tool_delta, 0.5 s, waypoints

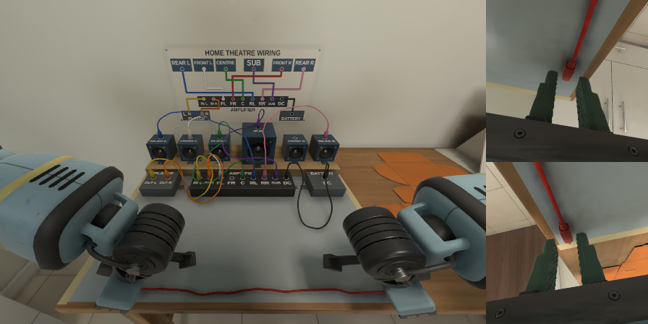R 303 401 126, 56 83 -1, 1 0 100, 23. L -243 401 133, -57 82 0, 0 0 -100, 23. Base. Head 0 37. Camera 429, 0 60 80, 100 0 0

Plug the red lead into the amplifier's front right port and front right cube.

R506500509500500500500 L506500509500500500500
